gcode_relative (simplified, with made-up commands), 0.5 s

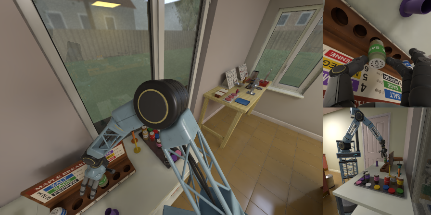R 263 655 186, -1 25 -97, -100 7 3, 48, tips 0 -37 175, 30 95 176, 0 34 177, -30 99 175. Base. Camera 27 219 929, 81 14 -57, 17 -99 0

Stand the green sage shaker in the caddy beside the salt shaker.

G91 G1 X-83.0 Y84.4 Z-7.8 A-0.1 B0.1 C3.0 S33.4
